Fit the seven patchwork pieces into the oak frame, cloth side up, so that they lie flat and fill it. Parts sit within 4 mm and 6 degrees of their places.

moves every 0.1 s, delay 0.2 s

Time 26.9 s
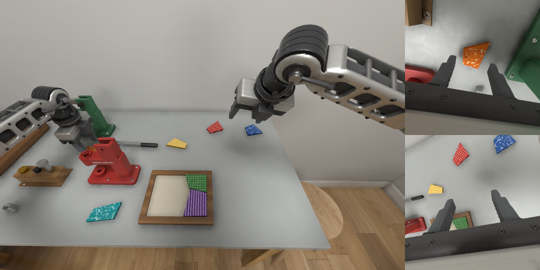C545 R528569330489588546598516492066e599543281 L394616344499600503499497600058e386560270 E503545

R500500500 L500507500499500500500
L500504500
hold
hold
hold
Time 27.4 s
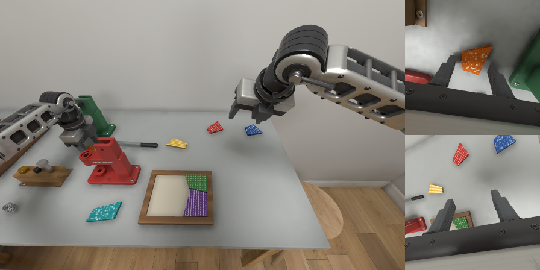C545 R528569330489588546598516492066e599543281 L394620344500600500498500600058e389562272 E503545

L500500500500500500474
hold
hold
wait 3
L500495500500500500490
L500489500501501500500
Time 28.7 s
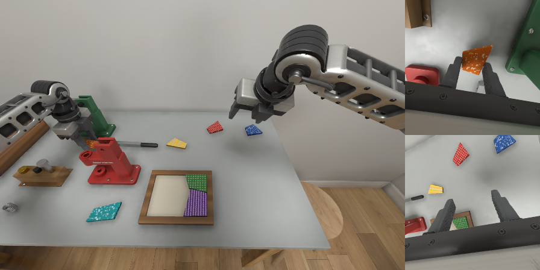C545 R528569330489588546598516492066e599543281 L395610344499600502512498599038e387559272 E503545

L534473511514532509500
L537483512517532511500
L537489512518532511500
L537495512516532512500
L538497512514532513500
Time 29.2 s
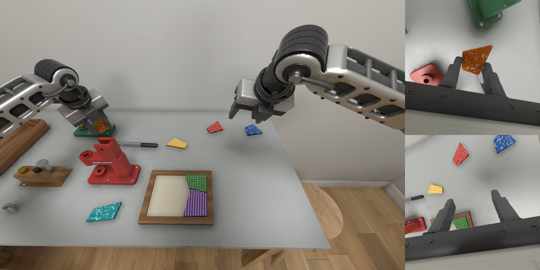C545 R528569330489588546598516492066e599543281 L412594350492595529567484573038e384555271 E503545

L540500511510533513500
L541501508506534513500
L541502504502535514500
L542504499499535515500
L541505493499535515500
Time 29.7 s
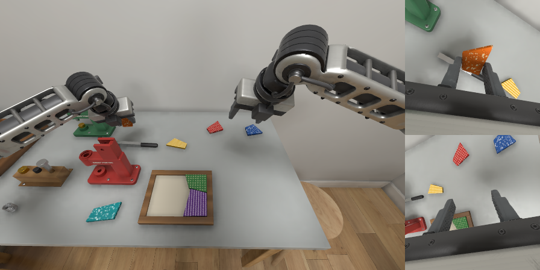C545 R528569330489588546598516492066e599543281 L431593354495586550597492523038e387557273 E503545

L539507487499535515500
L535508481500535515500
L533509476499535515500
L530510472495534514500
L527511469491533514500
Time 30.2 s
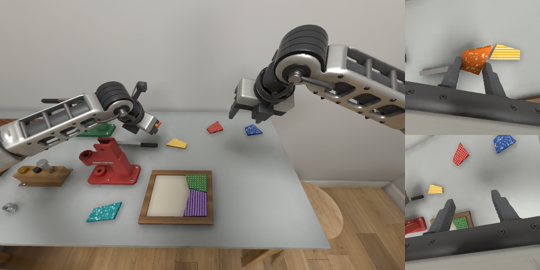C545 R528569330489588546598516492066e599543281 L454597348505586550585523452038e393558279 E503545

L524511466488533513500
L522511465484532512500
L521511464481531511500
L520511464480529510500
L520513463483527509500
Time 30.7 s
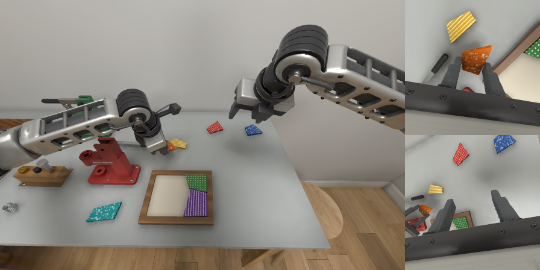C545 R528569330489588546598516492066e599543281 L467602332508595530540525412038e398557284 E503545

L520513465487524506500
L517513470492519503500
L513513477496513502500
L507512487499507501500
L503509496
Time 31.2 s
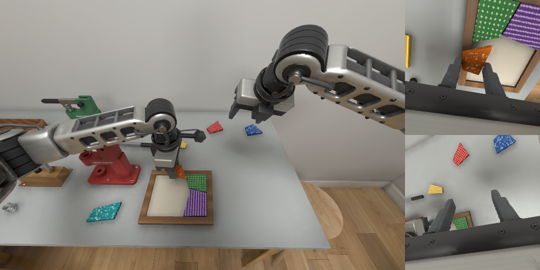C545 R528569330489588546598516492066e599543281 L477609313501600501491501400038e408559291 E503545

L500505499
hold
hold
hold
L501502500
L501504500
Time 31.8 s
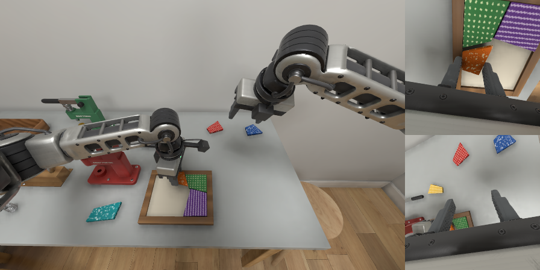C545 R528569330489588546598516492066e599543281 L479613309500600500485500401038e409561290 E503545

L500505500
L500506500
L500506500
L500506500
L501505501
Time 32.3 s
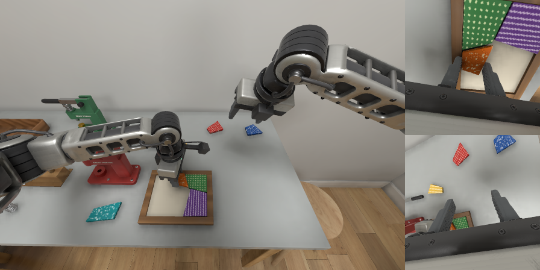C545 R528569330489588546598516492066e599543281 L479615309500600500485500401038e410562290 E503545

L501503501
L501502501
L500501500500500500510
L500500500500500500508
hold
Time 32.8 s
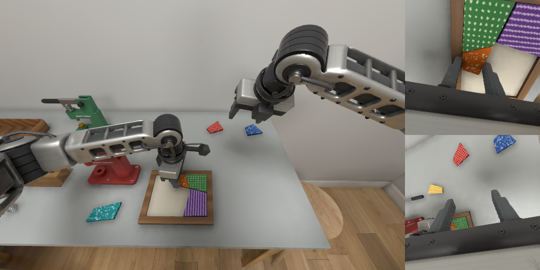C545 R528569330489588546598516492066e599543281 L480617310500600500485500401038e410563290 E503545

hold
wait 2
L500496500
L500491500
L498483501
L496476503502500499500
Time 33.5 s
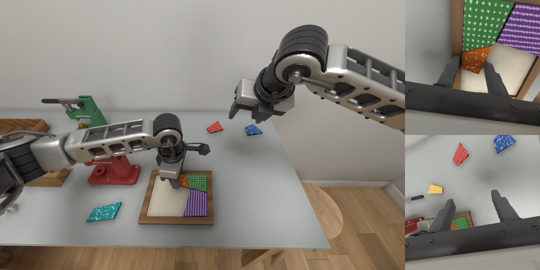C545 R528569330489588546598516492066e599543281 L480616310500600501485501401046e410563290 E503545

L492468506505500498500
L489461508508500498500
L485456510511500498500
L483454511513500498500
L481453512511500498500
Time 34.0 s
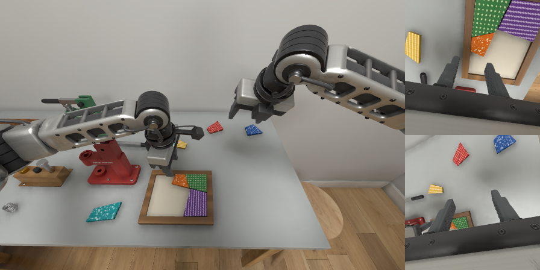C545 R528569330489588546598516493066e599543281 L476599313503599510486510402046e406556290 E503545

L481454513507500499500
L481455514507500500500
L481456513508500500500
L483460511508500500500
L485465510507500500500
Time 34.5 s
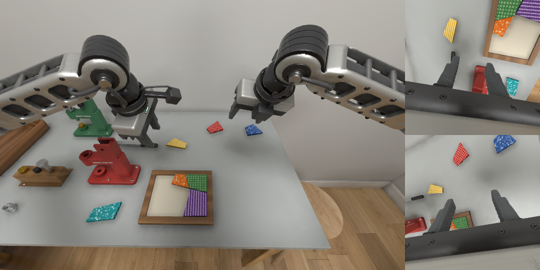C545 R528569330489588546598516492066e599543281 L465574320505596528486528405046e396544288 E503545

L488473509505500500500
L491479507
L494486504501500500500e495490497
L496492503e496489497
L498496501
